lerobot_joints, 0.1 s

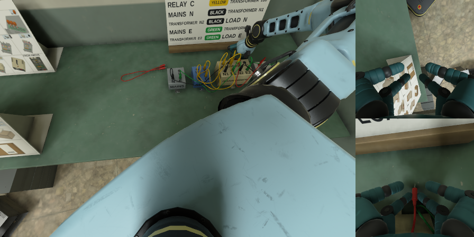R joints 11 100 -58 78 112 -26 104, 351 -680 33, 32 -18 -93, -62 -78 -6, 32, tips 19 -24 109, 19 24 109, -19 11 130, -19 -11 130. L joints 97 64 -74 98 96 -111 -12, 460 329 326, 0 0 -100, -67 74 0, 32, tips 19 24 109, 19 -24 109, -19 -17 131, -19 17 131. Torso joints 770. Base. Head -40 68. Camera 97 -38 595, 29 -24 -93, -64 -76 0
{"right_j1.pos": 11.0, "right_j2.pos": 99.7, "right_j3.pos": -57.6, "right_j4.pos": 78.5, "right_j5.pos": 111.9, "right_j6.pos": -26.2, "right_j7.pos": 104.4, "right_grip.pos": 29, "right_thumb_x.pos": 18.6, "right_thumb_y.pos": -24.3, "right_thumb_z.pos": 108.9, "right_index_x.pos": 18.6, "right_index_y.pos": 24.3, "right_index_z.pos": 109.3, "right_middle_x.pos": -18.6, "right_middle_y.pos": 11.1, "right_middle_z.pos": 129.7, "right_ring_x.pos": -18.6, "right_ring_y.pos": -11.5, "right_ring_z.pos": 130.2, "left_j1.pos": 96.8, "left_j2.pos": 64.2, "left_j3.pos": -74.1, "left_j4.pos": 98.1, "left_j5.pos": 96.5, "left_j6.pos": -111.4, "left_j7.pos": -12.4, "left_grip.pos": 29, "left_thumb_x.pos": 18.6, "left_thumb_y.pos": 23.9, "left_thumb_z.pos": 109.4, "left_index_x.pos": 18.6, "left_index_y.pos": -24.2, "left_index_z.pos": 109.2, "left_middle_x.pos": -18.6, "left_middle_y.pos": -16.8, "left_middle_z.pos": 131.3, "left_ring_x.pos": -18.6, "left_ring_y.pos": 16.6, "left_ring_z.pos": 130.9, "t1.pos": 770.2, "forward.pos": 0.0, "left.pos": 0.0, "turn_left.pos": 0.0, "pan.pos": -40.1, "tilt.pos": 67.6}

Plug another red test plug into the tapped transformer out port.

{"right_j1.pos": 10.9, "right_j2.pos": 101.0, "right_j3.pos": -56.3, "right_j4.pos": 79.3, "right_j5.pos": 111.0, "right_j6.pos": -28.7, "right_j7.pos": 107.7, "right_grip.pos": 29, "right_thumb_x.pos": 18.6, "right_thumb_y.pos": -24.4, "right_thumb_z.pos": 109.0, "right_index_x.pos": 18.6, "right_index_y.pos": 24.5, "right_index_z.pos": 109.4, "right_middle_x.pos": -18.6, "right_middle_y.pos": -4.8, "right_middle_z.pos": 121.8, "right_ring_x.pos": -18.6, "right_ring_y.pos": 5.5, "right_ring_z.pos": 122.2, "left_j1.pos": 96.8, "left_j2.pos": 64.2, "left_j3.pos": -74.1, "left_j4.pos": 98.1, "left_j5.pos": 96.5, "left_j6.pos": -111.4, "left_j7.pos": -12.4, "left_grip.pos": 29, "left_thumb_x.pos": 18.6, "left_thumb_y.pos": 24.0, "left_thumb_z.pos": 109.5, "left_index_x.pos": 18.6, "left_index_y.pos": -24.4, "left_index_z.pos": 109.3, "left_middle_x.pos": -18.6, "left_middle_y.pos": -16.2, "left_middle_z.pos": 130.9, "left_ring_x.pos": -18.6, "left_ring_y.pos": 16.0, "left_ring_z.pos": 130.5, "t1.pos": 770.2, "forward.pos": 0.0, "left.pos": 0.0, "turn_left.pos": 0.0, "pan.pos": -40.1, "tilt.pos": 67.6}
